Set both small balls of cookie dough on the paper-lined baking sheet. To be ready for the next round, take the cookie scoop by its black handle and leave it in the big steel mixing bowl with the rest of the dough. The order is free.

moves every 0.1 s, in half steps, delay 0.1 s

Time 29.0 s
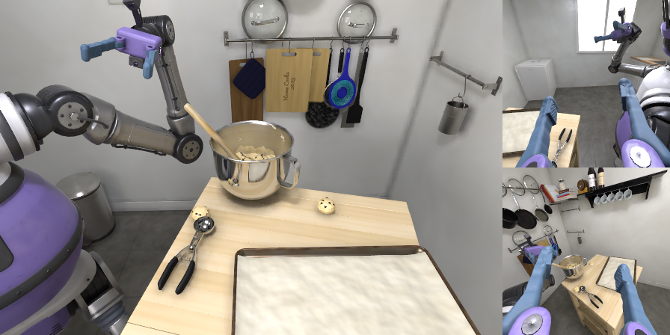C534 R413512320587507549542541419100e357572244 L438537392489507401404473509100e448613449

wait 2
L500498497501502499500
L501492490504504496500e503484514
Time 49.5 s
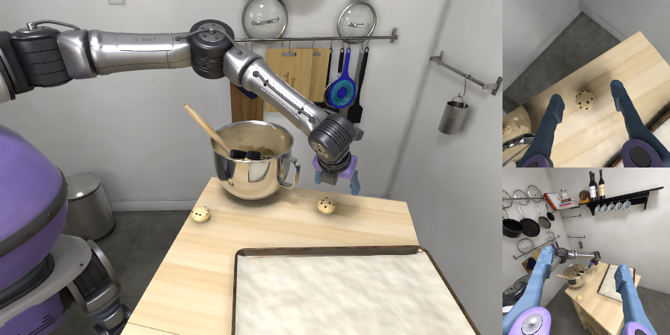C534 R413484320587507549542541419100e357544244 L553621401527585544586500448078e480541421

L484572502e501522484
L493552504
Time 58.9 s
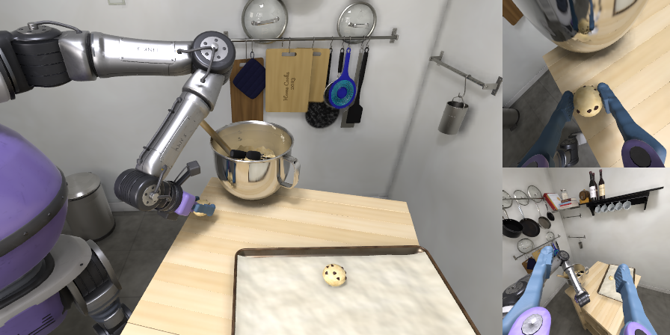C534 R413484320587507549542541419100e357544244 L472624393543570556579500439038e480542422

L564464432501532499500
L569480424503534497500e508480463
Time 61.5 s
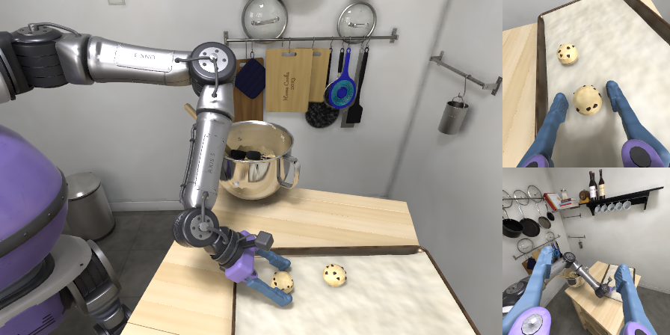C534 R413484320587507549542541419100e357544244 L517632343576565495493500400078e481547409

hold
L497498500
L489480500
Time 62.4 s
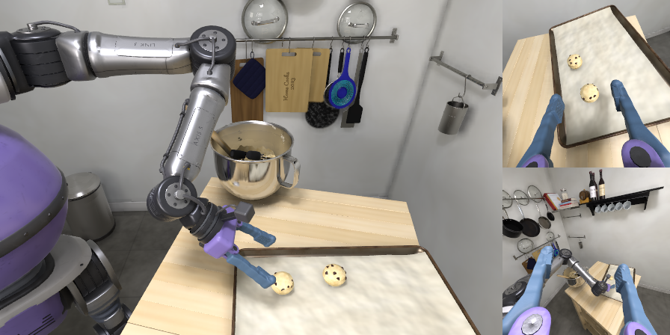C534 R413484320587507549542541419100e357544244 L507611343576565494493500400078e481537416

L476448502
L489472500
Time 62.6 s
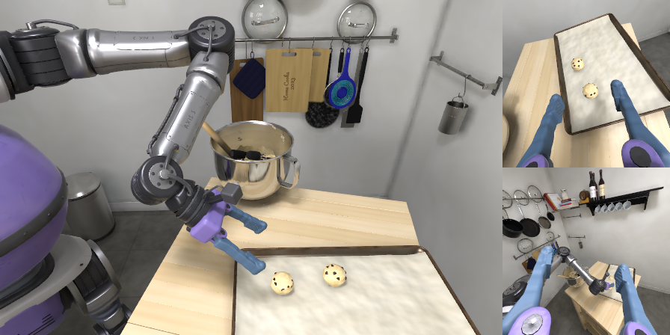C534 R413484320587507549542541419100e357544244 L503604344576565494493500400078e481535417

L497492500
L500500500
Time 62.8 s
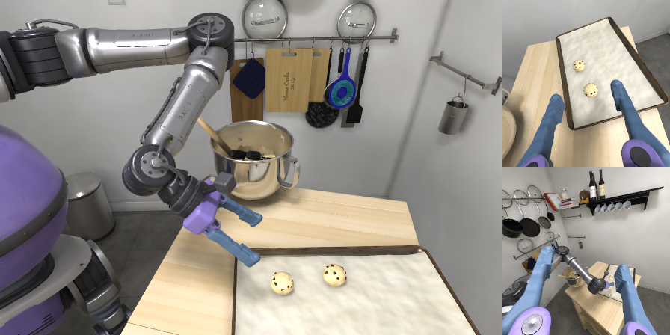C534 R413484320587507549542541419100e357544244 L502602344576565495493500400078e481535418

hold
hold
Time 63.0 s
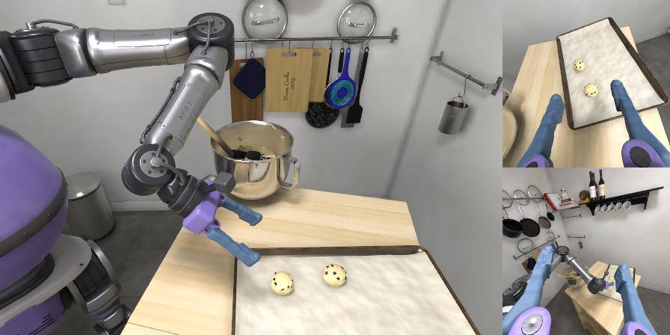C534 R413484320587507549542541419100e357544244 L502602344576565495493500400078e481535418

hold
hold
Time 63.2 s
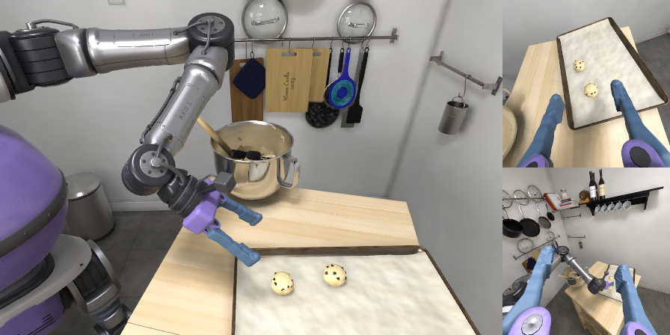C534 R413484320587507549542541419100e357544244 L502602344576565495493500400078e481535417

hold
hold
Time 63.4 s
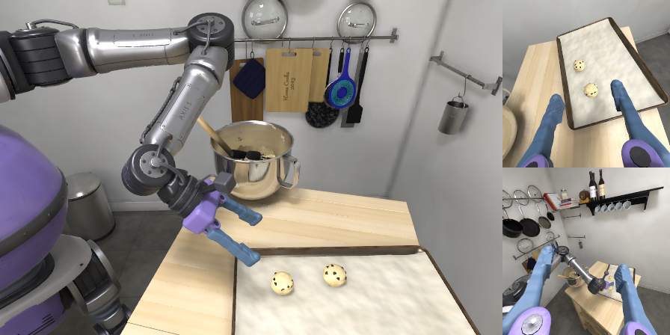C534 R413484320587507549542541419100e357544244 L502602344576565495493500400078e481535417

hold
hold
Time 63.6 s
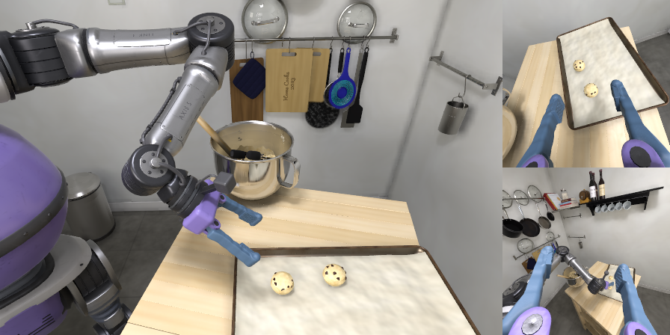C534 R413484320587507549542541419100e357544244 L502602344576565495493500400078e481535417

done
